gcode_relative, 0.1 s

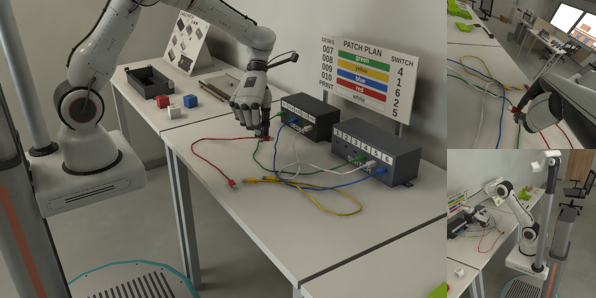R 565 -117 90, 9 -13 -99, -83 -56 -1, 0, tips 22 52 176, 23 83 178, 9 64 90, -14 60 80, -31 60 72. Base. Camera -31 -1128 663, 36 81 -47, 89 -44 -7

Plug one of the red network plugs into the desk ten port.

G91 G1 X9.9 Y5.3 Z0.1 A-0.2 B-0.3 C4.1 S0.6
